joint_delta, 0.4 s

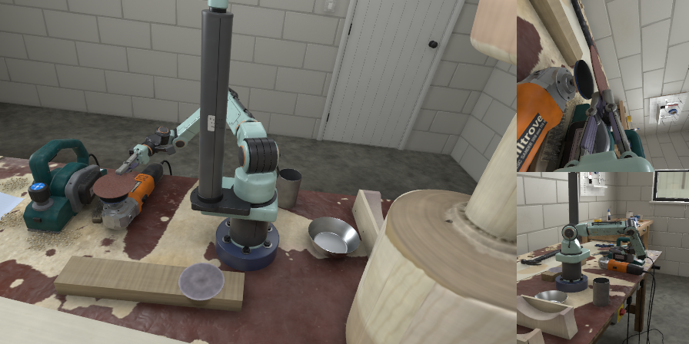R joints -19 80 35 85 -65 57 16, 90 356 139, -96 27 -10, -10 3 99, 1. Camera -624 23 643, 84 -4 -54, 3 -99 11

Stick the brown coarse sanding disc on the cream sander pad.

R491533489473503507483518
